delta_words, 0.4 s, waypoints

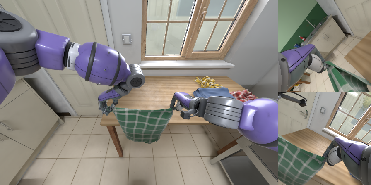R 160 350 297, -18 96 23, -3 -24 97, 0, tips 6 50 119, 18 46 123, 4 58 127, -13 48 122. L -143 354 291, -12 98 -17, 99 10 -12, 0, tips 20 -47 121, 16 -56 125, 4 -49 123, -12 -49 122. Base. Head 0 40. Camera 1375, 0 64 77, 100 0 0

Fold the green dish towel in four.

R down 18 tipnear 1t512517492i501490495m500489495r500500500 L left 1 down 17 tipnear 4 ccw 8t499482490i504518492m500502498r500500500 B500500500 E500500
